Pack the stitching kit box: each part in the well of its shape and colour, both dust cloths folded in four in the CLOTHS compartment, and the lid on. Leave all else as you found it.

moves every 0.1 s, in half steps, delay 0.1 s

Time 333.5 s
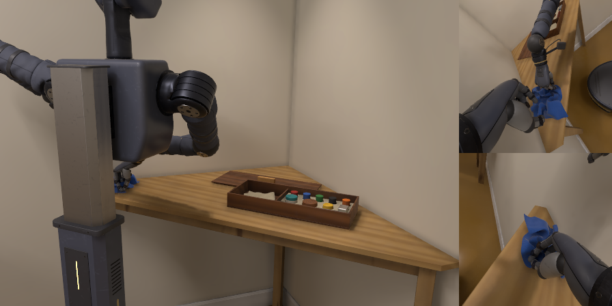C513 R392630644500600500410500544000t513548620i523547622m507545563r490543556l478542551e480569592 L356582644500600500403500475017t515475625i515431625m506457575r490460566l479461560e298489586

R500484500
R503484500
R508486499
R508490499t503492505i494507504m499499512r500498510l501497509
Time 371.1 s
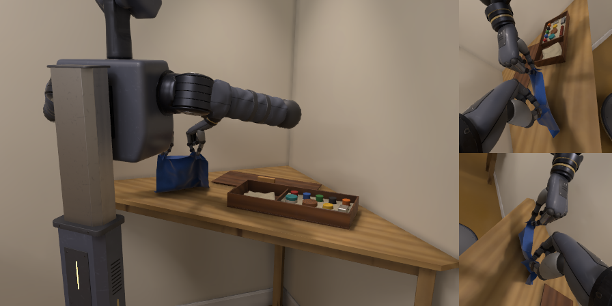C513 R468586632500600500410500544000t515540623i516555624m507545562r490543556l478542551e545539565 L437586634500600500401500483000t516459622i517445623m507455563r490457556l478459551e334548638

R502474487499506502500 L505474506500514500500
R502474487499506502500 L505474503500512500500
R500474486500508500500 L503472502500512500500
R499472484500508500500 L502474501500512500500
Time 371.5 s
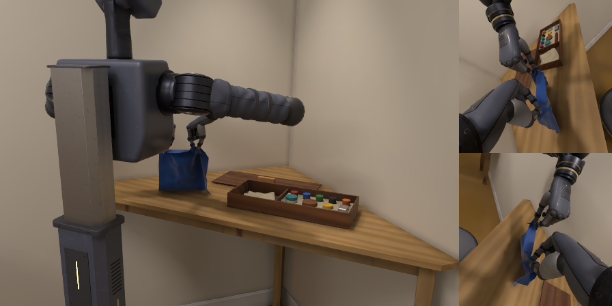C513 R469580629500600500413500549000t515540623i516555624m507545562r490543556l478542551e547536563 L438580635500600500400500493000t516459622i517445623m507455563r490457556l478459551e335545640

R499472484498508499500 L503474502500510500500
R499474484498506499500 L504474501500510500500
R498474486500506500500 L504474501500512500500
R499474484500508500500 L502474501500512500500
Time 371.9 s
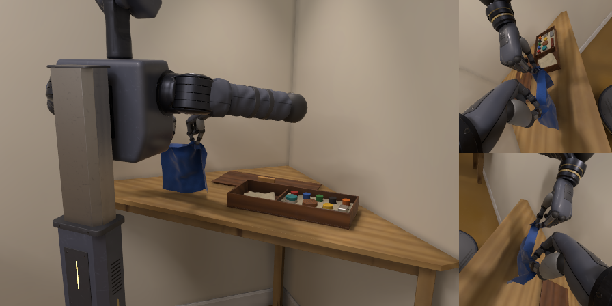C513 R468574625500600500415500553000t515540623i516555624m507545562r490543556l478542551e548533561 L439574635500600500400500501000t516459622i517445623m507455563r490457556l478459551e337542641

R499474484500508500500e506482492 L502474501500510500500
R499478487500506500500e505482493 L503476500500510500500
R498484489500504500500e502488497 L503482500500508500500
R500490493e501494498 L502490501
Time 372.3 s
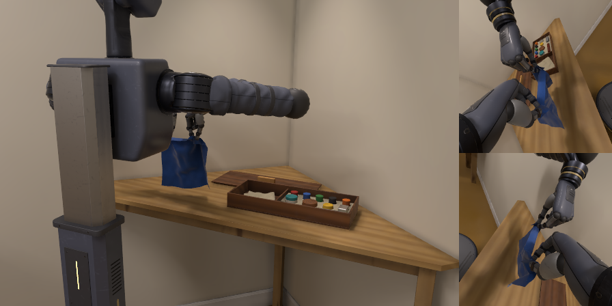C513 R468570623500600500418500557000t515540623i516555624m507545562r490543556l478542551e549531560 L439570635500600500400500508000t516459622i517445623m507455563r490457556l478459551e338540642

R500492497500502500500 L502494501499502502500
hold
hold
hold
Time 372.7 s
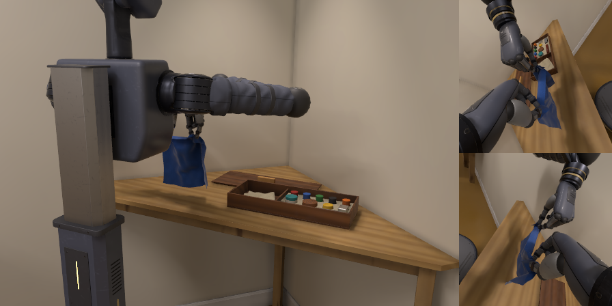C513 R468569622500600500419500558000t514540623i516555624m507545562r490543556l478542551e550530560 L440569636499600500400499510000t516459622i517445623m507455563r490457556l478459551e339540643

hold
hold
hold
hold
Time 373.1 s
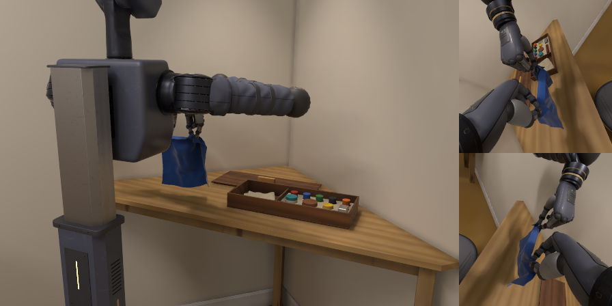C513 R468569622500600500419500558000t514540623i516555624m507545562r490543556l478542551e550530560 L440569635499600500400499510000t516459622i517445623m507455563r490457556l478459551e339540643

hold
hold
hold
hold
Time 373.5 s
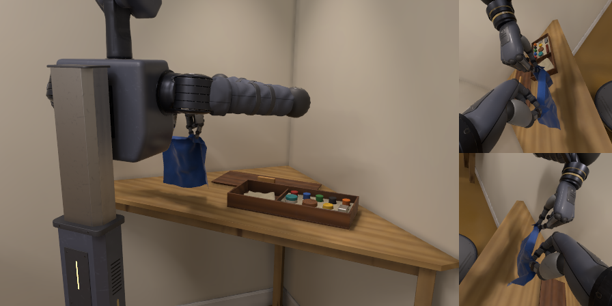C513 R468569622500600500419500558000t514540623i516555624m507545562r490543556l478542551e550530560 L440569635499600500400499510000t516459622i517445623m507455563r490457556l478459551e339540643

hold
hold
hold
R500500497 L498500499
R497500493 L496500495
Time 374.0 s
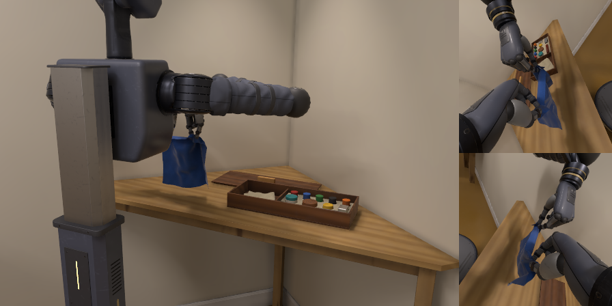C513 R468569622500600500419500558000t514540623i516555624m507545562r490543556l478542551e550530560 L439569635499600500400499510000t516459622i517445623m507455563r490457556l478459551e339540643

R497502488 L495502489
R494504484 L494504484
R492506477 L492504477501500498500
R490506473 L490506473
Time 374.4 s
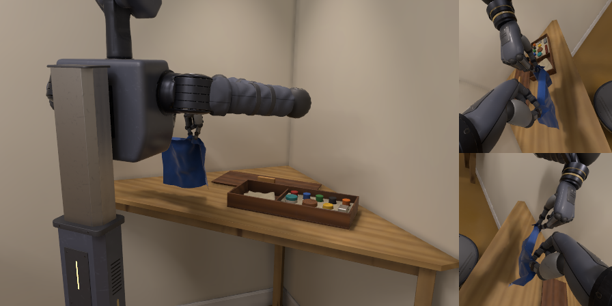C513 R467569619500600500419500558000t514540623i516555624m507545562r490543556l478542551e550530559 L438569633500600500400500509000t516459622i517445623m507455563r490457556l478459551e338540642

R489506470 L490506473e486496495
R491506471 L490506473
R492508477 L492508477
R494510484 L496510482
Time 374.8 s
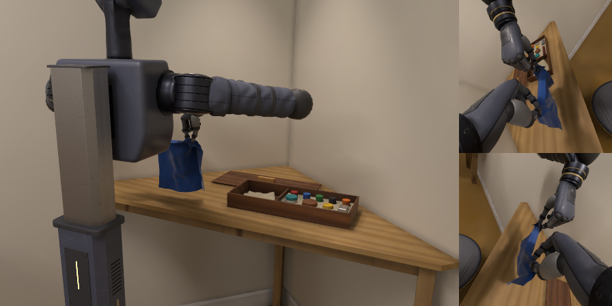C513 R465571613500600500419500558000t514540623i516555624m507545562r490543556l478542551e551531556 L436571627500600501400500510000t516459622i517445623m507455563r490457556l478459551e335540641

R499510492 L499510492
R501512498 L500512500
R504514508 L504514508
R507516515 L507516515
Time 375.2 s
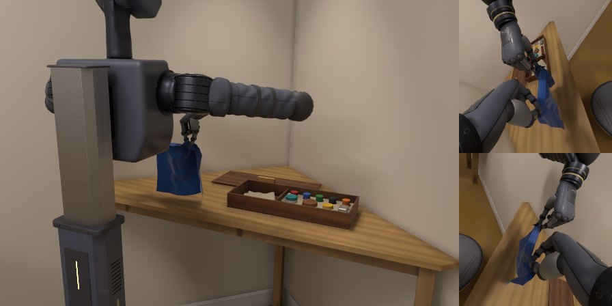C513 R464573611500600500419500558000t514540623i516555624m507545562r490543556l478542551e551532555 L436573626500600500400500510000t516459622i517445623m507455563r490457556l478459551e335541640

R510516520 L509516519
R511516523 L511516523
R511516523 L513516524
R511516523 L511516523
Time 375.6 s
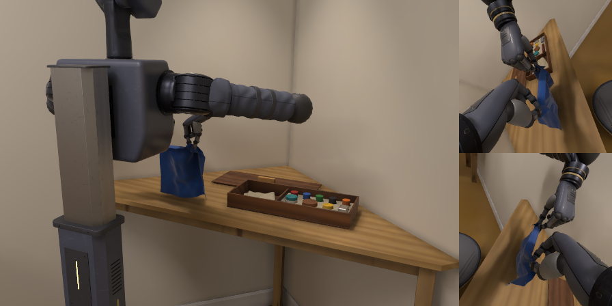C513 R467577617500600500419500558000t514540623i516555624m507545562r490543556l478542551e551534556 L438577631500600500400500510000t516459622i517445623m507455563r490457556l478459551e337543641

R510516524 L511516523
R510516524 L510516524
R513516524 L510516524
R513518524e499498504 L511516523
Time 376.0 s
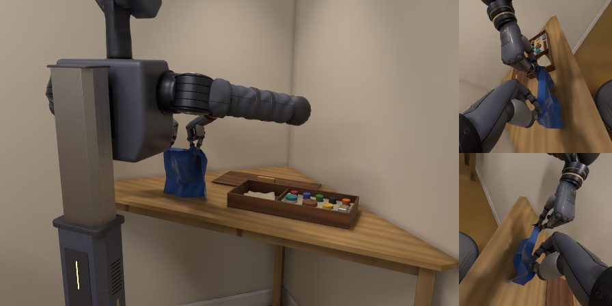C513 R469581622500600500419500558000t514540623i516555624m507545562r490543556l478542551e550536557 L441581636500600500400500510000t516459622i517445623m507455563r490457556l478459551e338545641

R511518523e498498506 L511518523
R511516523e497508505 L511518523
R511516523e497510505 L511516523
R511516523 L511516523
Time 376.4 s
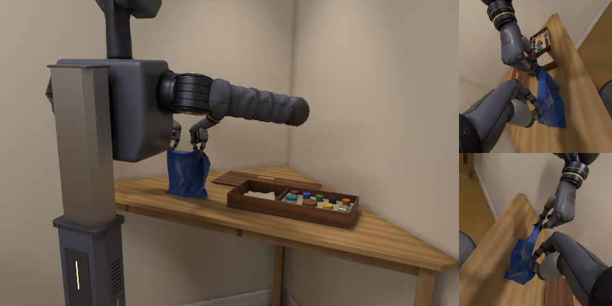C513 R472585627500600500419500558000t514540623i516555624m507545562r490543556l478542551e549537559 L443585641500600500400500510000t516459622i517445623m507455563r490457556l478459551e341547642

R511516523 L510518524
R511516523 L510518524
R511518523 L511516523
R511518523 L511516523
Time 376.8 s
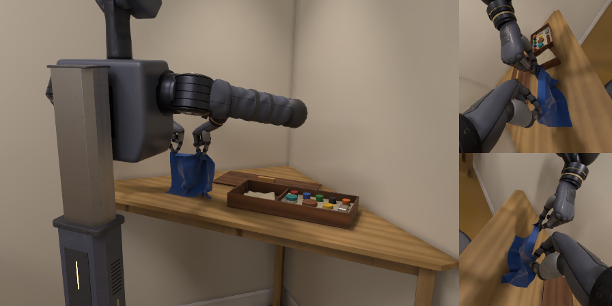C513 R474588632500600500419500558000t514540623i516555624m507545562r490543556l478542551e548538560 L445588646500600500400500510000t516459622i517445623m507455563r490457556l478459551e343548642

R511518523 L511516523
R511516523 L511516523
R511516523 L511518523
R511516523 L511518523
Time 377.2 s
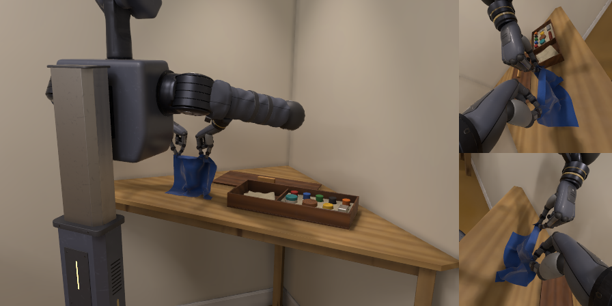C513 R477592637500600500419500558000t514540623i516555624m507545562r490543556l478542551e546540562 L448592651500600500400500510000t516459622i517445623m507455563r490457556l478459551e346550643

R511516523 L511516523
R510518524 L510516524
R510518524 L511518523
R513516524 L511518523
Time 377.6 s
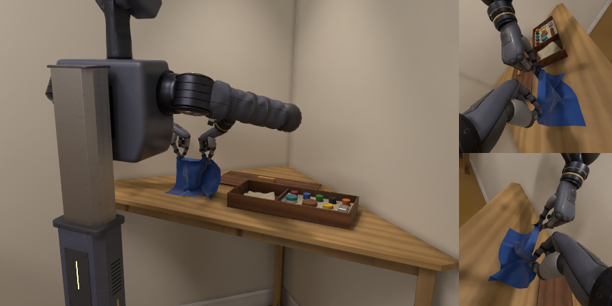C513 R479597643500600499419500558000t514540623i516555624m507545562r490543556l478542551e544543565 L451596656500600500400500510000t516459622i517445623m507455563r490457556l478459551e350552643

R513516524 L510516524
R511516523 L513516524e517500504
R511516523 L513516524
R511516523 L511516523
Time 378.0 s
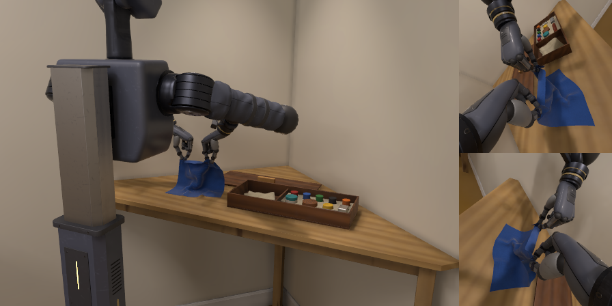C513 R482600647500600500419500558000t514540623i516555624m507545562r490543556l478542551e542544567 L453600661500600500400500510000t516459622i517445623m507455563r490457556l478459551e353552644

R511516523 L511516523
R513516524 L510516524
R510516524 L510516524
R510516524 L510516524
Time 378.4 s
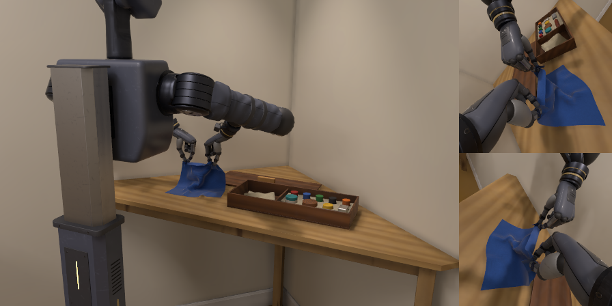C513 R484604652500600500419500558000t514540623i516555624m507545562r490543556l478542551e540546570 L456604666500600500400500510000t516459622i517445623m507455563r490457556l478459551e357554644

R511516523e488502513 L511516523
R512516521e488502513 L511516523
R510514520e489504512 L509512519
R507512515 L507510515
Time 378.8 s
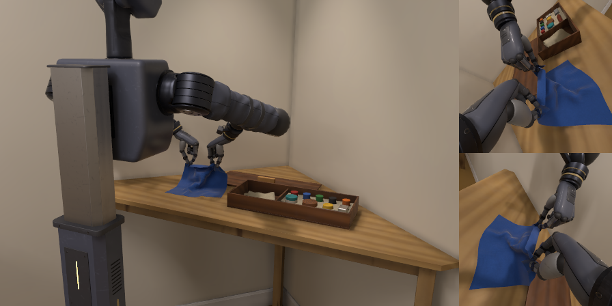C513 R487608658500600500419500558000t514540623i516555624m507545562r490543556l478542551e536548574 L458607672500600500400500510000t516459622i517445623m507455563r490457556l478459551e363555644

R505506511 L505506511
R501502506 L504504505
hold
R500500500
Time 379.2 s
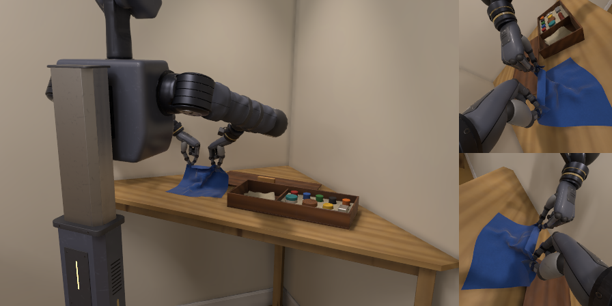C513 R487609659500600500419500558000t514540623i516555624m507545562r490543556l478542551e535548575 L459609673500600500400500510000t516459622i517445623m507455563r490457556l478459551e364555644

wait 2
R500500497 L498500499
R499500494 L498500496
R499502492 L497502490500502500500
R497502488500498500500 L496502485
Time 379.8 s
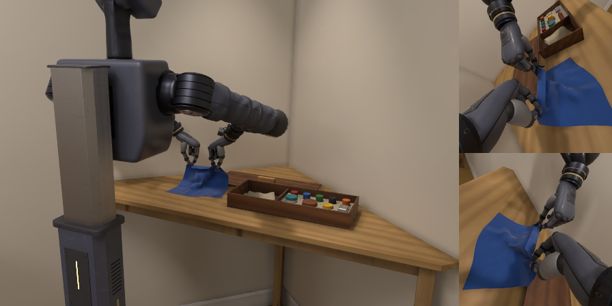C513 R487609659500600500419500558000t514540623i516555624m507545562r490543556l478542551e536548574 L459609672500600500401500510000t516459622i517445623m507455563r490457556l478459551e363556644

R496504482 L495502479
R495504479500498500500 L494504478
R495504479500498500500 L493506475
R495506479500496500500 L493506475
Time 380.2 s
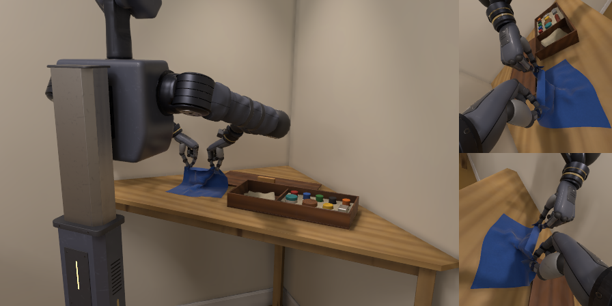C513 R486610655500600500418500557000t514540623i516555624m507545562r490543556l478542551e537549572 L458610668500600501401500510000t516459622i517445623m507455563r490457556l478459551e361556644

R494508478 L493506475
R495508479500498500500 L494508478
R495508479500496500500 L494510478
R495510479 L492510477497500500500
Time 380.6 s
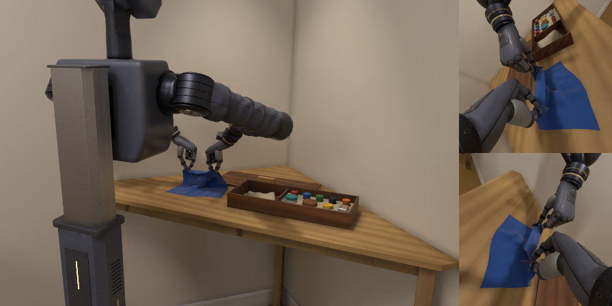C513 R485611650500600500416500555000t514540623i516555624m507545562r490543556l478542551e539550568 L456611663500600500401500510000t516459622i517445623m507455563r490457556l478459551e357558642

R494512481499498502500 L494510478
R496512482499496502500 L494512478e490500497
R496512482500496500500 L494514478
R494512481 L494512478
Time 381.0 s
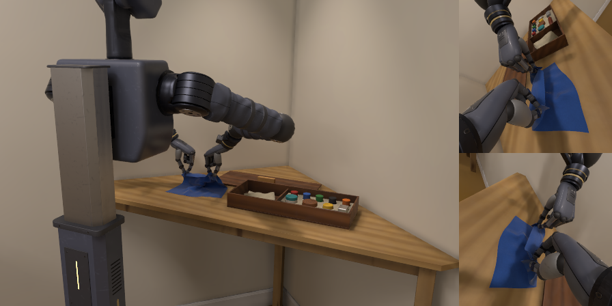C513 R484614646500600500415500553000t514540623i516555624m507545562r490543556l478542551e540551566 L454614658500600499401500510000t516459622i517445623m507455563r490457556l478459551e355558641

R496514482500498500500 L494514478
R496514482500496500500 L495514479
R496516485500496500500 L494516481
R496516485500496500500 L494516481
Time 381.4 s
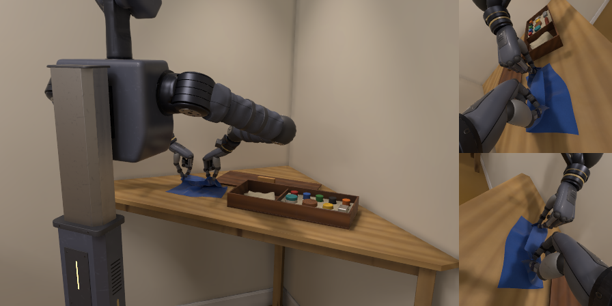C513 R483617642500600500414500551000t514540623i516555624m507545562r490543556l478542551e541552564 L453617654500600499401500510000t516459622i517445623m507455563r490457556l478459551e353560640

R496516485500496500500 L494516481
R496516485500496500500e502502494 L494518484
R495518487500496500500e501502496 L494518484
R495518487e501506496 L496518482
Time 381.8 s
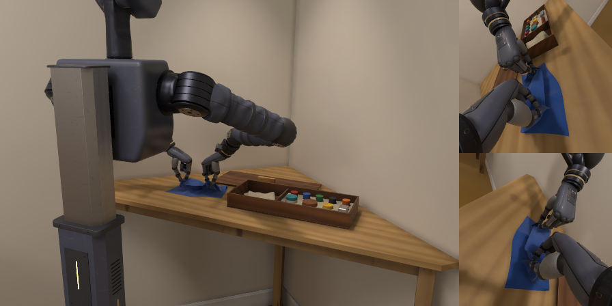C513 R482621639500600500412500548000t514540623i516555624m507545562r490543556l478542551e541554563 L452621649500600499401500510000t516459622i517445623m507455563r490457556l478459551e351562638

R497516488500498500500e502504494 L496516485
R499512492e501504496 L497512488
R499508494500498500500 L497506493
L498504496
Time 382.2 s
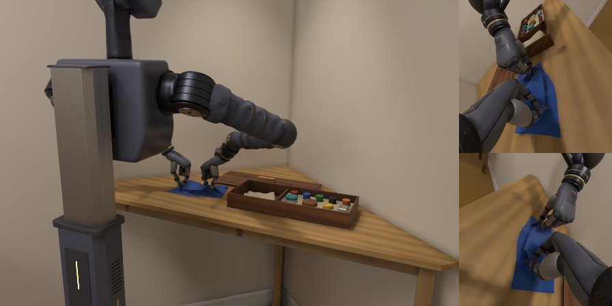C513 R481624637500600500412500547000t514540623i516555624m507545562r490543556l478542551e541555562 L451624647500600499401500510000t516459622i517445623m507455563r490457556l478459551e351563637

R500502500 L500502497
hold
hold
L500500500
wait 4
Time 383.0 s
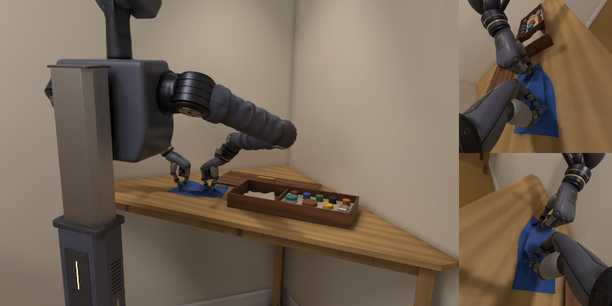C513 R481624637500600500412500547000t514540623i516555624m507545562r490543556l478542551e541555562 L451624647500600499401500510000t516459622i517445623m507455563r490457556l478459551e350563637

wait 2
R500502497 L498502499
R500504497 L500504497
R500506497 L500508497503502500500
R498508499 L498510496
R500512497 L498510496
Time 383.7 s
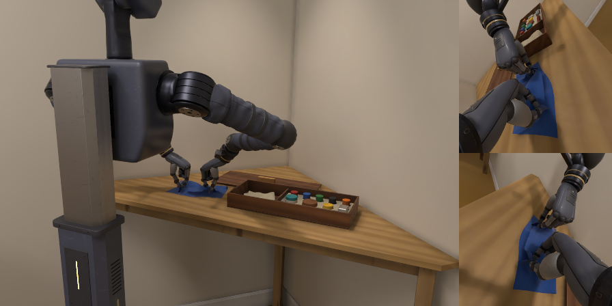C513 R481626637500600500412500547000t514540623i516555624m507545562r490543556l478542551e541556562 L451626646500600500401500511000t516459622i517445623m507455563r490457556l478459551e350564637

R500510497 L497510498
R498508499 L497510498500502500500
R498506499 L498506499
hold
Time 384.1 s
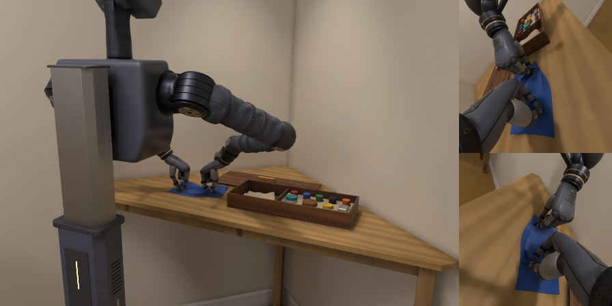C513 R481628636500600500412500547000t514540623i516555624m507545562r490543556l478542551e540557561 L450628646500600501401500512000t516459622i517445623m507455563r490457556l478459551e350565636

L501502498
hold
L500500500
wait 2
R500500500
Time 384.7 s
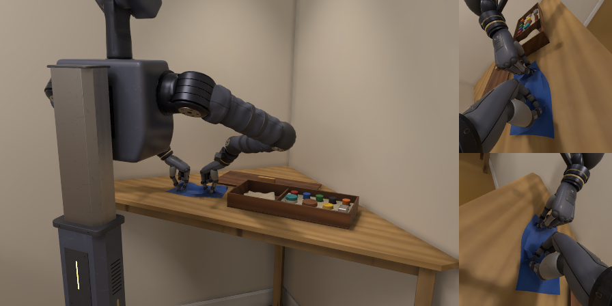C513 R481628636500600500412500547000t514540623i516555624m507545562r490543556l478542551e540557561 L450628645500600500401500512000t516459622i517445623m507455563r490457556l478459551e350565636

R500502500
R500504500 L500502500
R500504500
R500504500
hold
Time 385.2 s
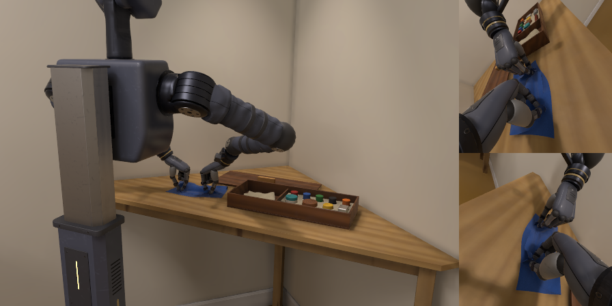C513 R481628636500600500412500547000t514540623i516555624m507545562r490543556l478542551e540557561 L450628645500600500401500512000t516459622i517445623m507455563r490457556l478459551e350565636

R501504498t502511496i502489495 L498502499
R502504497t502510497i502490496 L496502499
R505500496t502508497i502491497m500500501 L494502501t501491497i501509497
R505494496t501502499i500496499m500499505r500498503l500500502 L494500501t501493498i501507498
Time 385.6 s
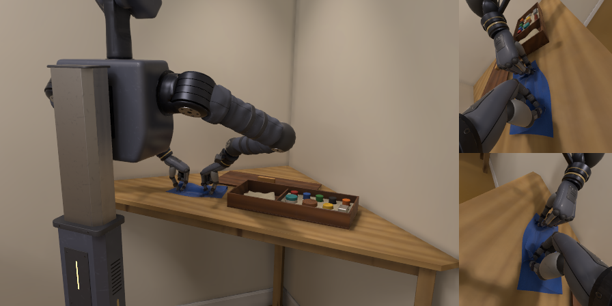C513 R481629636500600500412500547000t514541623i517555624m507545563r490543556l478542551e540557561 L450629645500600500401500512000t515459622i516445624m507455563r490457556l478459551e350565636

R507494497t501494501i499504501m500499510r500498507l501497505 L493498500t501495498i501506498r500500501
R507498497t500491502i498507501m500500507r500498508l501497507 L493496500t501500500i500501500m499501504r500501502l500500503
R507502497t500489501i499510500m500500503 L493496503t500509501i499493501m500503506r500501505l501502507
R504504498t500493500i499507500m499500502r500499503l500500504 L494498501t500511502i499491502m500501506r500502505l500501505
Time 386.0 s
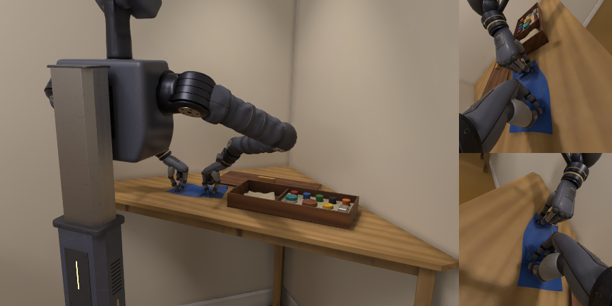C513 R483629635500600500412500547006t515532624i515562625m507544571r490541564l479539558e541557560 L448628646500600500401500512000t516461623i516443624m506457567r490458559l478459554e348564636

R504504498t500494500i499506500l500500502 L494498501t499513501i499489501
R505502496i500503500m500500502r500500501 L494498498t499508501m500500502r500500502l500500502
R505502496t500494500i500505500m500500502 L494498498t500507500i500494500m500500502r500500502
R505502496t500494500 L494500501t500504500m500500502r500500502
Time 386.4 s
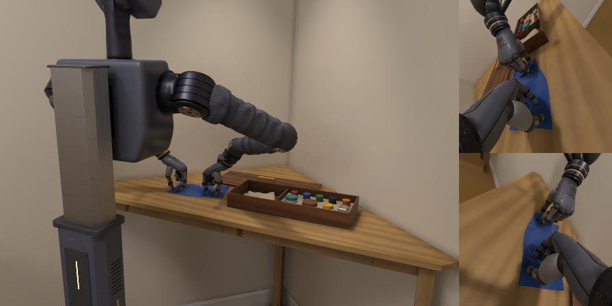C513 R484629635500600500412500547013t515528624i515567625m506544573r490540566l479539560e541557559 L447628646500600500401500512014t515473624i515433625m507457570r490459562l478460558e347564636

R505502496t501491500i500505500 L494500501t500505500i499495500m499500502r500500502
R505504496t501492500 L494502501m499500502r500500502l501501501
R505504496t501490500i500505500 L494500501t500505500i500495500m500500502
R507502497 L493500503r500501501
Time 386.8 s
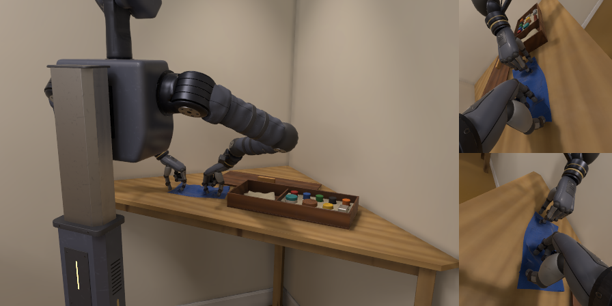C513 R485629634500600500412500547022t515521624i515572625m506544574r490540566l479539560e542557559 L446628646500600500401500512021t515479624i515428625m506457573r490459565l479461559e346564635

R505502496t500493501i500504500 Li500498500r500501501
hold
Rt499497501i499502500 L500500500
Rt500504500i500497500
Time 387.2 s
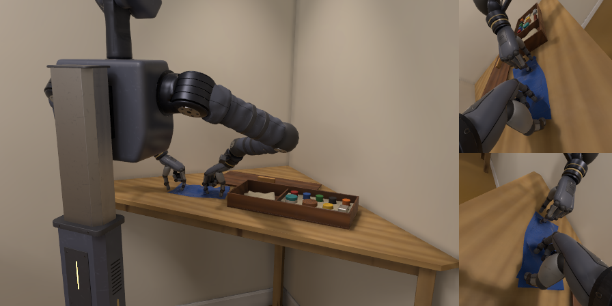C513 R485629634500600500412500547030t515515624i515576625m506544574r490540566l479539560e542557558 L445628646500600501401500512026t515481624i515425625m507457574r490460566l479461560e345564635

Rt500512499i501490499m500500497r500500498l500500498
Rt501518497i502484497r500500497l501500497
R500504500t501517497i501486497m500500497
Rt500508499i500494499m500500497r500500497l501501497
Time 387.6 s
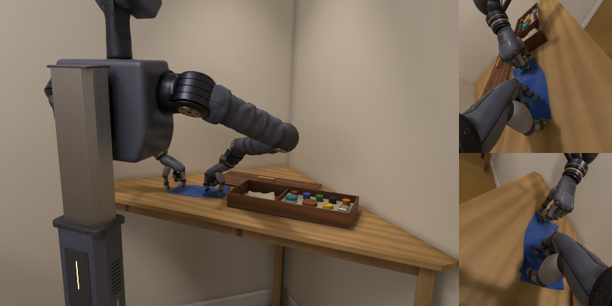C513 R486629633500600500412500547011t516528623i517564623m506544572r490540564l479539557e542557558 L445628646500600501401500512026t515482624i515425625m507457574r490460566l479461560e345564635

Rt500501501i500500501m500500497r500500497
Rt499498501i499503501m500500497l500500498
Ri499502501m500500497r500500497l500500498
Rr499501498l500501499
